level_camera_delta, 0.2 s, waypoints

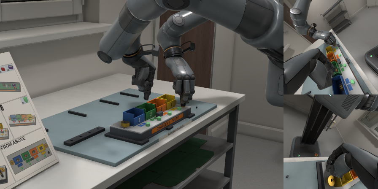R 153 404 1492, 1 100 -1, 35 -1 -94, 5, tips 17 37 123, 24 57 124, 6 60 124, -13 41 62. L 20 355 1330, 0 100 0, -40 0 -92, 0, tips 24 -44 81, 23 -47 124, 6 -44 75, -13 -40 67. Base. Camera 476, 1 26 97, 100 -4 0

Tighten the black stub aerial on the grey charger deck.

R501501499500527500495t504531484i499486493m500483491r500500497 L500500500t500500499i500500500m500500500r500500500 B500500500
